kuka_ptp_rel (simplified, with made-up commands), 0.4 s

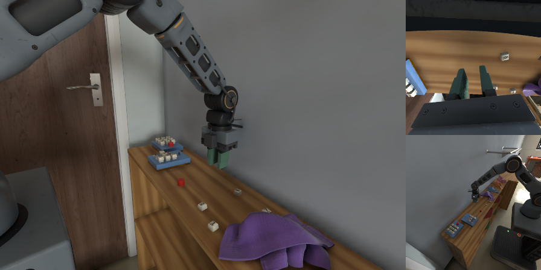R joints -1 44 90 0 46 -4, 572 6 73, 0 0 -100, 8 -100 0, 26. Torso joints 465. Base. Camera 164 -386 318, 63 72 -28, 75 -66 2

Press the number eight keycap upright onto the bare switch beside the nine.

PTP_REL {A1 7.34, A2 4.12, A3 -4.06, A4 -0.17, A5 0.22, A6 -11.74}
